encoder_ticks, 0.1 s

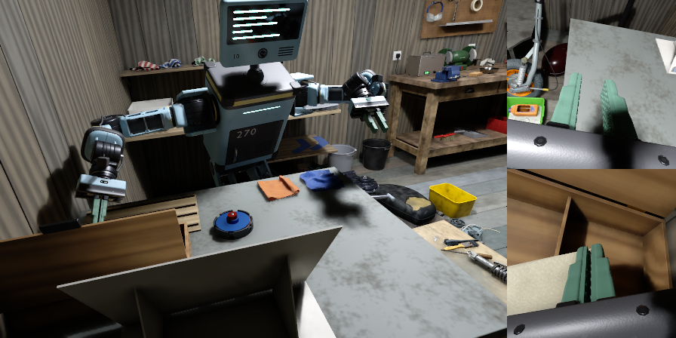R joints 136 100 -104 102 -119 44 -2, 515 -655 147, 76 -27 -59, 5 -88 47, 3. L joints 119 48 -72 114 -130 63 53, 633 163 264, 83 -29 -47, -33 -94 1, 22. Torso joints 363. Base. Camera 1261 -553 558, -83 38 -42, 44 89 -7
3595,3181,866,3212,695,2544,2024,3,3399,2599,1227,3347,566,2765,2648,22,363,0,0,2048

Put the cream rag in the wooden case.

3582,3155,861,3175,672,2544,2040,0,3399,2599,1227,3347,566,2765,2648,22,363,0,0,2048
